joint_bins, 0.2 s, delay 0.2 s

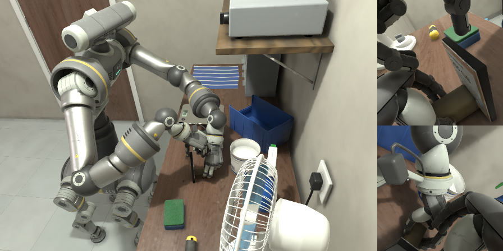R joints 44 54 -16 124 49 -84 28, 584 -265 120, -2 0 -100, 98 18 -2, 39, tips 13 2 104, 19 54 105, 5 54 105, -9 34 56, -18 33 50. L joints 93 -14 -87 43 103 -53 -29, 606 -262 25, -25 -5 -97, -18 98 -1, 27, tips 13 -20 104, 19 -60 105, 5 -59 105, -8 -36 47, -18 -35 43. Torso joints 178. Camera 697 -912 763, -17 77 -61, 99 15 -8

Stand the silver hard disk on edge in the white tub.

119 131 132 132 127 132 129 93 128 132 128 128 128 128 128 128 128 128 128 128 128 128 128 128 128 128 128 128 128 128 37 128 128 128 128 128 128 128 128 128 128 128 128 128 128 128 128
